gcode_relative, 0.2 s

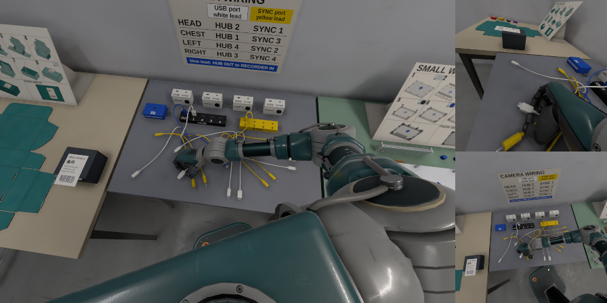R 396 65 -4, -25 35 -90, 80 60 2, 5, tips 19 32 106, 19 60 108, 6 44 69, -9 40 61, -21 39 55. Base. Head -18 65. Camera 109 -22 741, 39 -13 -91, -31 -95 0

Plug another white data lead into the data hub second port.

G91 G1 X0.0 Y0.0 Z0.0 A0.0 B0.0 C0.0 S0.0
M100 (thumb) 0.3 2.2 -0.5
M100 (index) 0.5 -1.8 -0.5
M100 (middle) 0.0 0.1 -2.3
M100 (ring) -0.4 -0.1 -1.6
